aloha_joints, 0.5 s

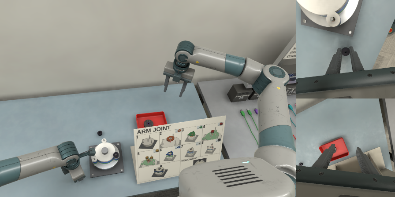R joints 89 38 -89 94 -91 90 -87, 646 -219 229, 0 0 -100, -59 -80 0, 68. L joints 76 58 -111 127 -117 69 2, 424 292 30, 0 0 -100, -96 -27 0, 25. Torso joints 801. Base. Camera 59 170 1079, 54 -24 -80, -29 -95 9
[1.327, 1.008, -1.935, 2.215, -2.045, 1.208, 0.028, 0.19, 1.551, 0.671, -1.555, 1.649, -1.591, 1.574, -1.527, 0.53, 0.801, 0.000, 0.000, 0.000]

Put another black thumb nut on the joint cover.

[1.370, 1.056, -1.750, 2.320, -1.894, 1.381, 1.180, 0.00, 1.550, 0.671, -1.556, 1.648, -1.591, 1.573, -1.528, 0.53, 0.801, 0.000, 0.000, 0.000]
